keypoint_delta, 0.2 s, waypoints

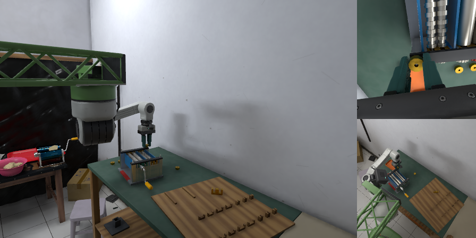R -179 432 1247, 0 100 0, -80 0 -60, 25. Base. Camera 569, 1 21 98, 100 -4 0

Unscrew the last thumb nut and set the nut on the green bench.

R500500500474499492528499509 B500500500
